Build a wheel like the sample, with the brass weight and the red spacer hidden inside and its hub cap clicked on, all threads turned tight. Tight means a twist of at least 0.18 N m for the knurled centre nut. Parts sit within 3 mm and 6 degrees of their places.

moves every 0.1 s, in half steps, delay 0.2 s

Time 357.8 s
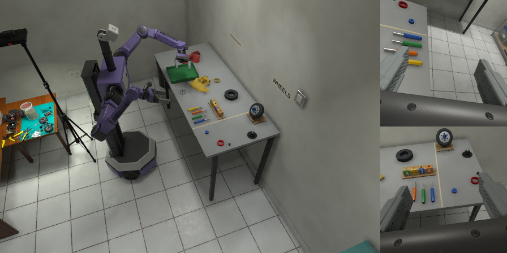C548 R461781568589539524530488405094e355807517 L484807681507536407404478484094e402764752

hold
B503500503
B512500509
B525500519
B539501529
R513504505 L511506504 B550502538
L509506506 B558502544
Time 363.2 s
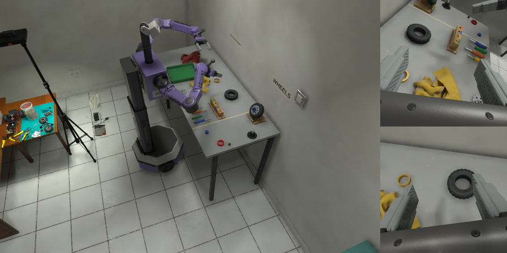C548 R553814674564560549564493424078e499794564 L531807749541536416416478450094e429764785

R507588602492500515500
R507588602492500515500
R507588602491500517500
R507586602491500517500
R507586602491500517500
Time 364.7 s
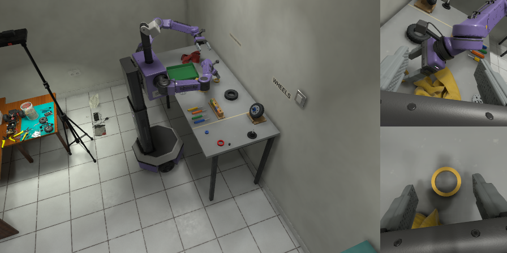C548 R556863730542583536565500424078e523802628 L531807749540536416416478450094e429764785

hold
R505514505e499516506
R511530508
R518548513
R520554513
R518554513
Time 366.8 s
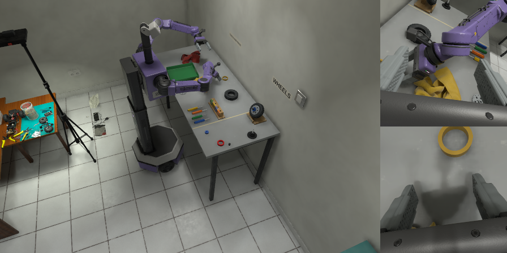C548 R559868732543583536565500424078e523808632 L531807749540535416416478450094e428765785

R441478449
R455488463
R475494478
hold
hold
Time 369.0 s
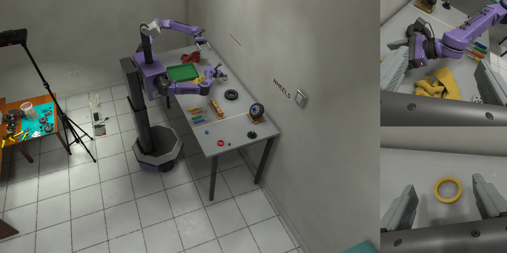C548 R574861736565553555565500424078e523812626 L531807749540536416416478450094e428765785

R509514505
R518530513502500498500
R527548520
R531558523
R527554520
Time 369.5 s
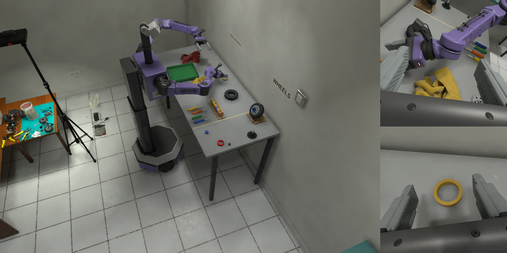C548 R575863737565552555565500424078e522814628 L531807749540536416416478450094e428765785

R520548515
R513534510
R509522505
hold
R502504500
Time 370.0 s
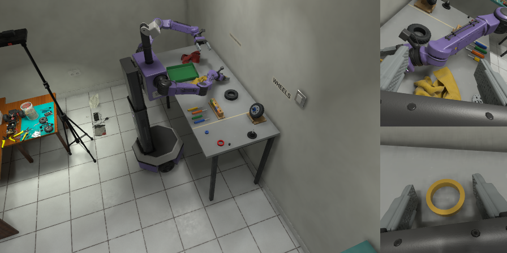C548 R581874742565551556565500424078e519820635 L531807749540536416416478450094e428765785

hold
hold
R500498500500500500460
R500498500500500500460
R500498500500500500460
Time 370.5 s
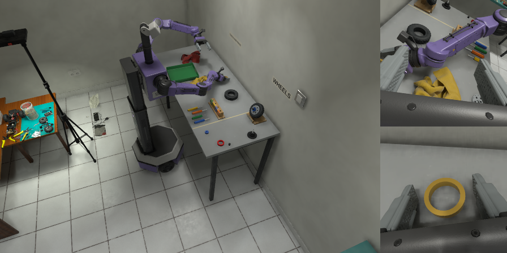C548 R581876742565551556565500424078e519821636 L531807749540536416416478450094e428765785

R500498500500500500490
R498486500500500500490
R498462498500500500490e506488487
R497442477500504500500e513474464
R494432445500508500500
R489440407500514500500
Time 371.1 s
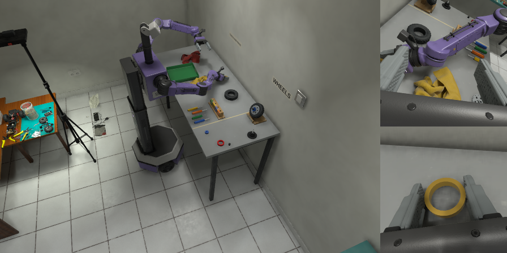C548 R581874742565551556565500424056e519820636 L531807749540536416416478450094e428765785

R485458381500518500500
R483476366500522500500
R482486362500522500500
R482486362500522500500
R482488360500522500500
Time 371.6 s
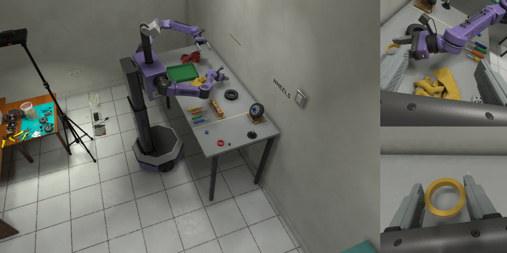C548 R579863723571551549557500418056e523813617 L531807749540536416416478450094e428765785

R482488360500522500500
R485486358500522500500
R487486359500524500500
R491486359500524500500
R497486358500524500500
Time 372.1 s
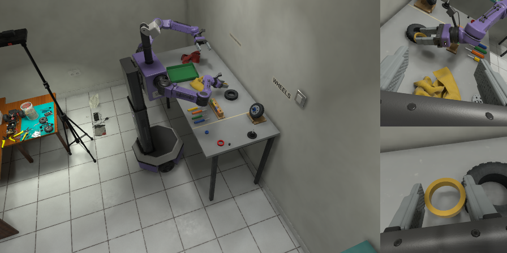C548 R575859693578551537543500410056e519809593 L531807749540536416416478450094e428765785

R503486359500524500500
R509488358500524502500
R515486359500524500500
R523486358498524500500
R529486361498524500500
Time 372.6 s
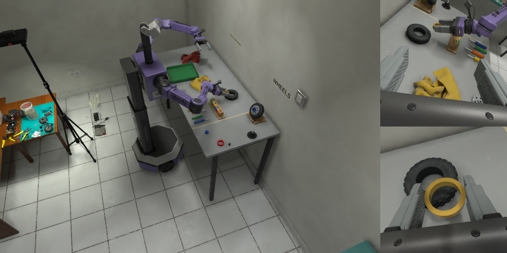C548 R574856662583551523527501404056e506806572 L531807749540535416416478450094e428765785

R535486362498524500500
R542484365500524500500
R548484368500524500500
R554484370500524500500
R559484373500524500500
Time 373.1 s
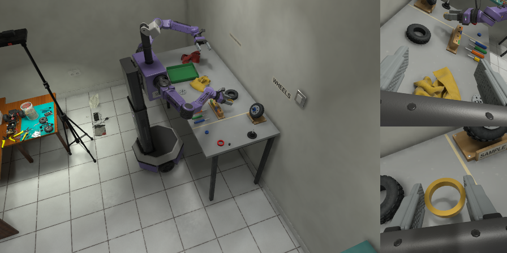C548 R581853632586551508509500400056e491804558 L531807749540536416416478450094e428765785

R565484376500524500500
R567484378500524500500
R568484381500524500500
R570484381500524500500
R570484381500522500500
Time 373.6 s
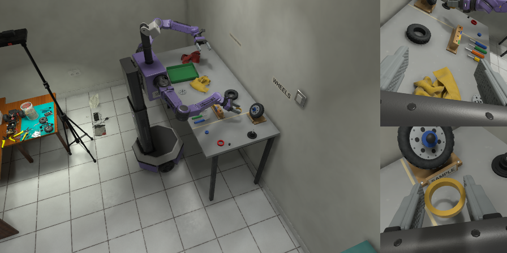C548 R594850604585552493491500400056e485803554 L531807749540536416416478450094e428765785

R570484381500522498500
R570484381498522498500
R564498394498520498500
R551522413498518500500
R535542442500512500500
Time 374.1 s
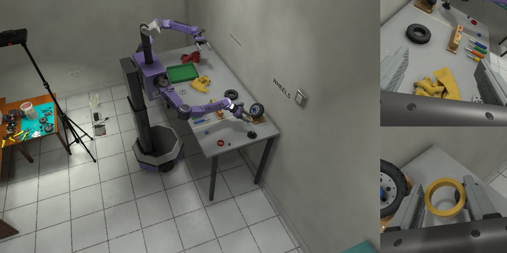C548 R608847580583552480476501403056e488803556 L531807749541536416416478450094e428765785

R517550470
R505538491
R498524500
hold
hold
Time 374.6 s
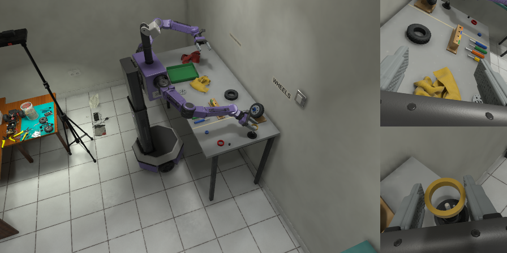C548 R617854565581551471466501406056e494803560 L531807749540536416416478450094e428765785

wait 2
R500498500
R500508502
R499524504498500498500
R497546504
R498558502
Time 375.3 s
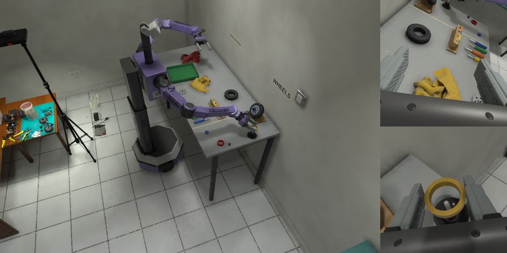C548 R617855565581551471466500406056e495803560 L531807749540536416416478450094e428765785

R498558500
R500548500
R500536500
R500526500
R498518502
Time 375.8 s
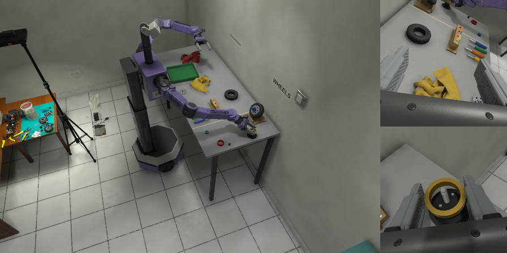C548 R617867566581550471467500406056e497805563 L531807749540536416416478450094e428765785

R498514500
R498510500
R500510500
R500512500
R500512500
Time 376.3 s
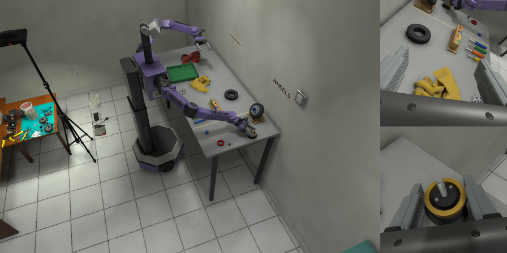C548 R617871565581550471466500406056e499806564 L531807749540536416416478450094e428765785

R500510502
hold
hold
hold
hold
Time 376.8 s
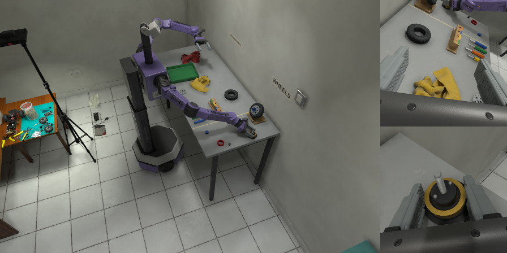C548 R617874566581550471466500406056e500807565 L531807749540536416416478450094e428765785

hold
R498500500500500500519
hold
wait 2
R490492502
R472478510
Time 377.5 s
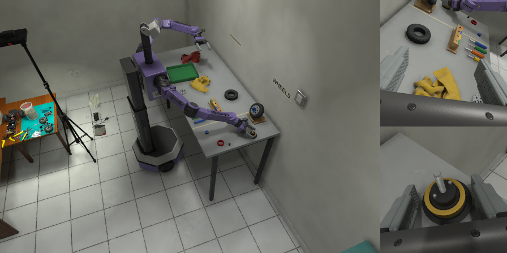C548 R617874566581550471466500406075e500807565 L531807749540536416416478450094e428765785

R447458518
R422442523500502500500
R401442516500512500500
R387456495502526502500
R382476476502538502500
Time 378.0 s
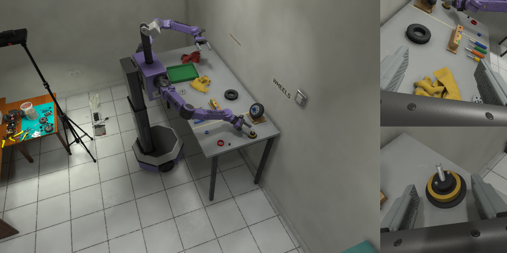C548 R607867568581551471466500406075e492805559 L531807749540536416416478450094e428765785

R384490463502544502500
R385496459502546502500
R385498457502548502500
R383498458502550502500e458492484
R381498458501550504500e463490488
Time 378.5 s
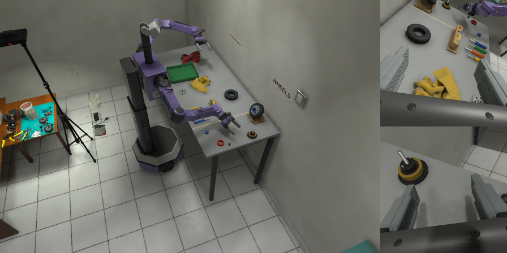C548 R582862563569552450441501419075e477804551 L531807749540536416416478450094e428765785

R386498461501548504500e461488488
R398498463501544504500e467488489
R416500469502536502500e473492494
R435500476500528502500
R458500486500518500500
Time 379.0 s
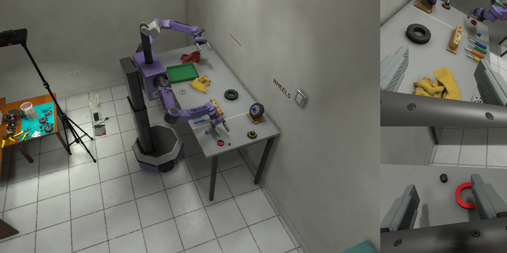C548 R558861555547554431417500444075e468803548 L531807749540536416416478450094e428765785

hold
hold
hold
hold
R503516490
R507532483500500502500
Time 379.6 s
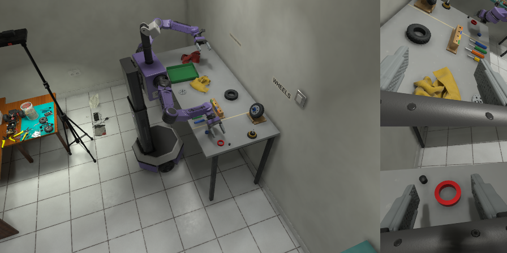C548 R551861552540554426412500452075e465802547 L531807749540536416416478450094e428765785

R512550473
R514558472
R514556474
R511548479500500500500
R508534487
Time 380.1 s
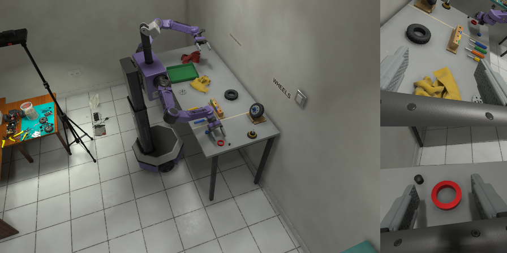C548 R553869548539555426412499453075e467803548 L531807749540536416416478450094e428765785

R503522492
hold
R500504500
hold
hold
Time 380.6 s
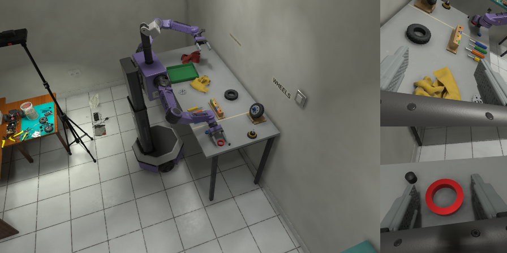C548 R554876545539554426412499453075e470804549 L531807749540536416416478450094e428765785

hold
R500500500500500500460
R500500500500500500460
R500500500500500500460
R500498500500500500490
R500488500500500500490
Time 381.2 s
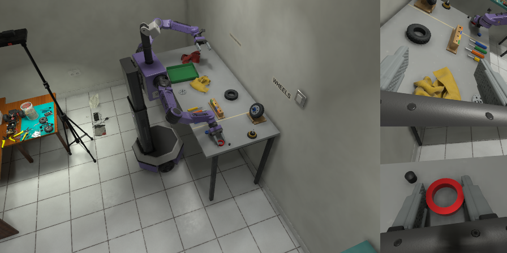C548 R554876545539555426412499453050e471804549 L531807749540536416416478450094e428765785

R502466500500500500490
R514444504500496500500
R537426512500490500500
R566426520500482500500
R593438528500474500500
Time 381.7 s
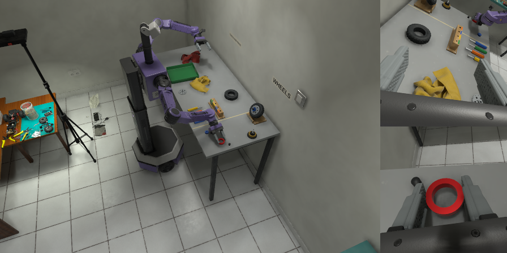C548 R555872545540555426412499452050e468804548 L531807749540536416416478450094e428765785

R608452534500468500500
R616460535500466498500
R616460537500466498500
R616462537500466498500
R616462537500466500500
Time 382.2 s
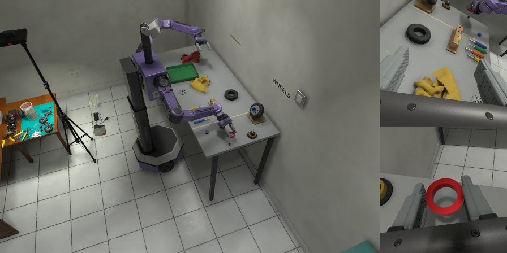C548 R574859551552555435422499437050e474804550 L531807749540536416416478450094e428765785

R616462537500464500500
R617462540500464498500
R615464539500464498500
R606480536500468498500
R585510529500474498500
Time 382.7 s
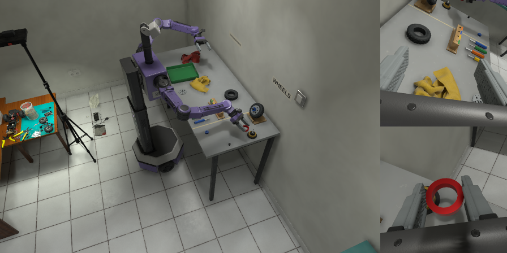C548 R602850560568555452443499418050e486803555 L531807749541536416416478450094e428765785

R558534521500482498500
R529546510
R510536503
hold
hold
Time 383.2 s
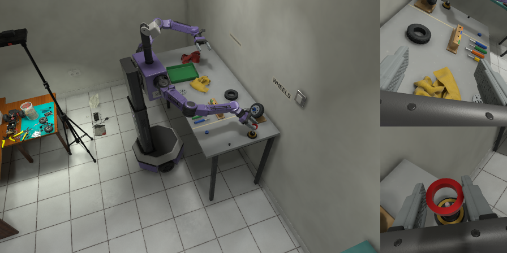C548 R617852565575554463456500410050e497803562 L531807749541536416416478450094e428765785

hold
R500516502498500502500
R502532502
R502546502
R500550502
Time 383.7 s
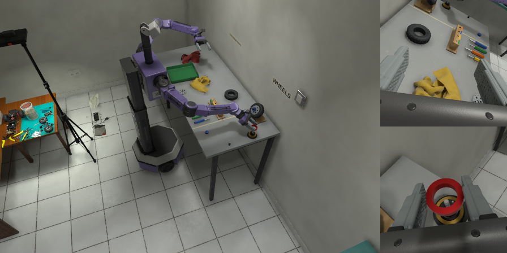C548 R617856565575555463456499410050e498803563 L531807749540536416416478450094e428765785

R498544500
R498536500e503514507
R500524500
R498520500
R500514500
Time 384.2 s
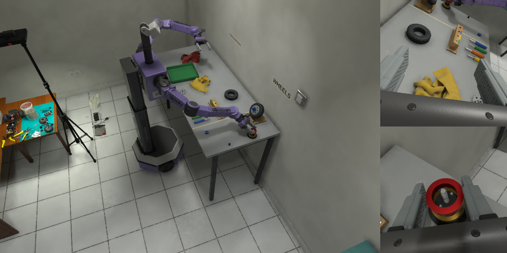C548 R617866565575555463456499410050e500805565 L531807749540536416416478450094e428765785

R500512500
R500512500
R500514500
R500514500
R500512500
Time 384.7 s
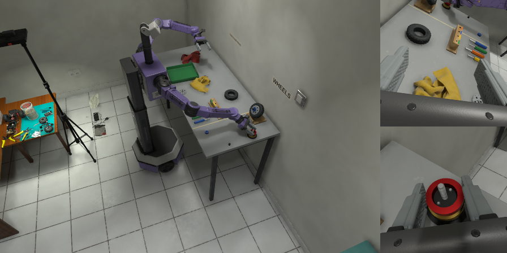C548 R617869565575555463456499410050e501806566 L531807749540536416416478450094e428765785

hold
hold
hold
R498500500500500500518
hold
hold
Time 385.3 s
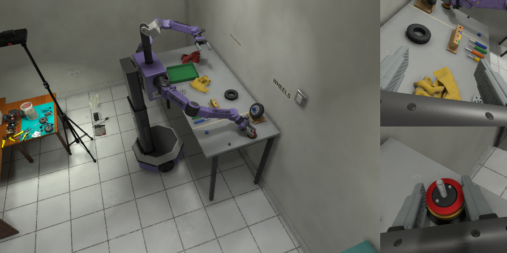C548 R617871565575555463456499410050e501807566 L531807749540536416416478450094e428765785

R500500500
R489494506
R471482516
R447468531
R425454545500496498500
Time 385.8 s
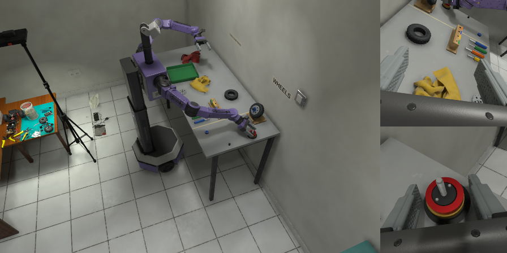C548 R616871566575555463456499410068e501807566 L531807749540536416416478450094e428765785

R421456571500490498500
R435466600500480500500
R453478625500474500500
R465486638500468500500
R469490643500466500500
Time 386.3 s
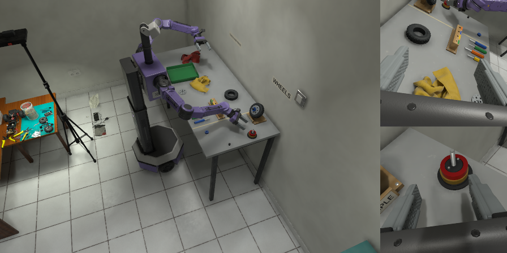C548 R601863580578554468463499407068e491804558 L531807748540536416416478450094e428765785

R469490643500466500500
R467490643500466500500
R467490641500466498500
R467492641502466500500
R467492641502466500500
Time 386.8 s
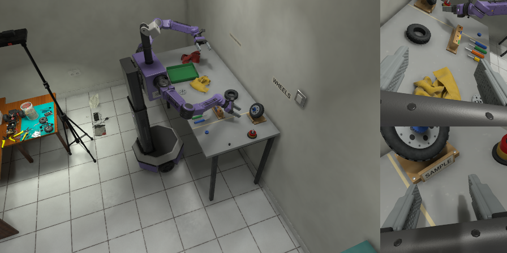C548 R595860608583554486484499401068e493804559 L531807749540536416416478450094e428765785

R467490641500466500500
R467490643500464498500e539506536 Le502500500
R467490641500464498500
R465492640502464500500
R465490640502466500500
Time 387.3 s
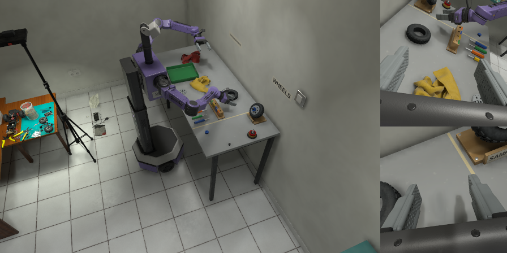C548 R588858639584553508510499401068e501804565 L531807749540536416416478450094e428765785

R463490640500466500500
R466490634500468498500
R468490621500470498500
R475492599502476500500
R479494574500480500500
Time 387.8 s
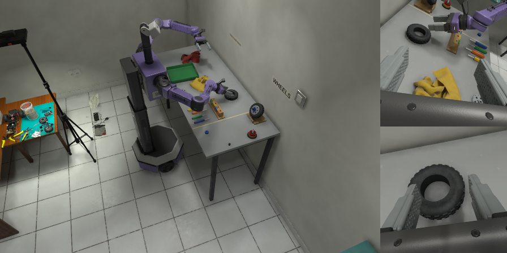C548 R580856672579553531537499407068e510804577 L531807749540536416416478450094e428765785

R487496547500488500500
R493498523
hold
hold
hold
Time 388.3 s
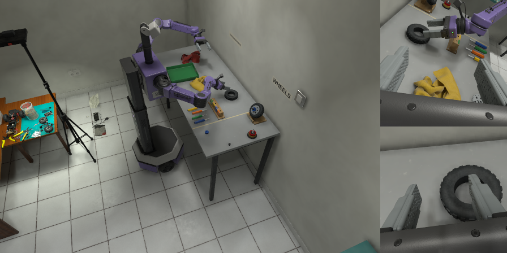C548 R576855685575553540547499412068e515804585 L531807749540536416416478450094e428765785

R508516503500500500482
R517532509
R526550514502500502500e511524524
R530556517e510530526
R526554514
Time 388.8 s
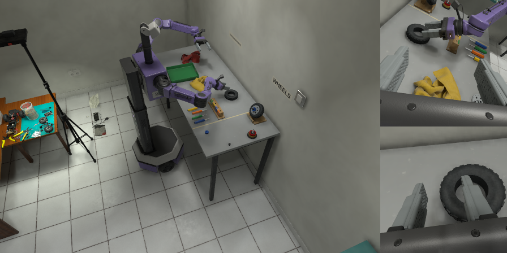C548 R578858686575553540547499412050e516804586 L531807749540536416416478450094e428765785

R521544511
R513532506
R507520505
hold
R500504502
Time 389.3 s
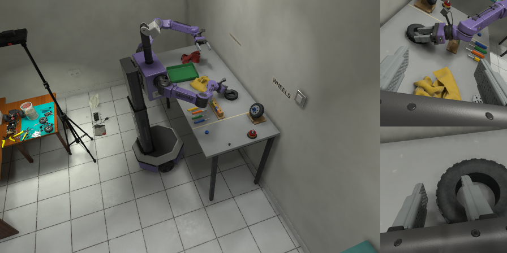C548 R583868689574553540547501412050e518810591 L531807749540536416416478450094e428765785

hold
R500500500
hold
R500498500500500500460 L500500500500500500460
R500500500500500500460 L500500500500500500460
R500500500500500500460 L500500500500500500460
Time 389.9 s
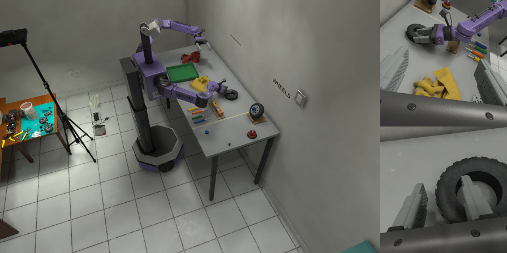C548 R583870689575553540547500412050e518810592 L531807749540536416416478450094e428765785

R498500500500500500490 L500500500500500500476
R500500500500500500490
R500500500500500500490
R500496500 L496502497
R500478498 L484514485504504499500
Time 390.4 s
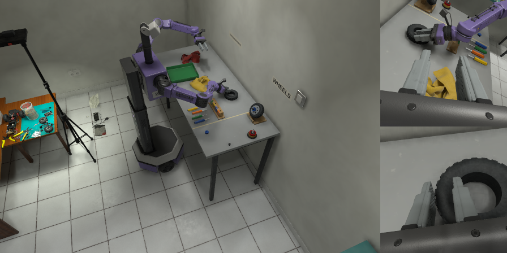C548 R583869689575553540547500412028e518810592 L531807749540536416416478450037e428765785

R499454492500502500500 L470530471508506499500
R503430468500508500500 L448550454514510498500
R503422436500516500500 L434564440516514498500
R508432404500524498500 L423574430520516499500
R509450382500528498500 L422578426522518499500
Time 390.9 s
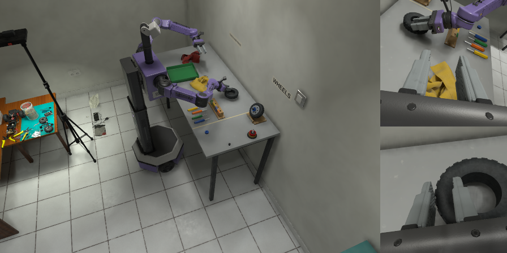C548 R583862686575553539545501411028e518807590 L525813743538540416414481453037e426764785

R513466371500532500500 L420580425522518499500
R514468367500534500500 L420582425523518497500
R512468366498534500500 L418582427523518497500
R509468368498534500500 L418582427523518497500
R509468368498534500500 L420580427520518499500
